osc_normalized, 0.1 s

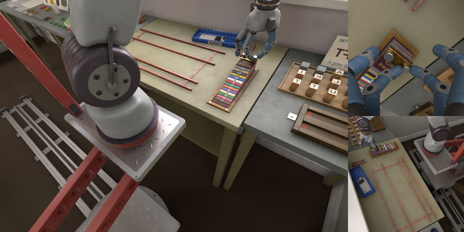R 761 -172 854, 1 0 -100, 70 -72 1, 82, tips 18 -49 147, 18 50 147, -18 13 144, -18 -14 145. Base. Camera 175 -313 1225, 43 44 -78, 60 -79 -11

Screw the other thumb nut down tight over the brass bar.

[0.010, -0.020, 0.000, -0.005, 0.003, -0.338, -0.31, 0.000, 0.000, 0.000, 0.000, 0.000, 0.000, 0.000, 0.000, 0.000, 0.000, 0.000, 0.000, 0.000, 0.000, 0.000]
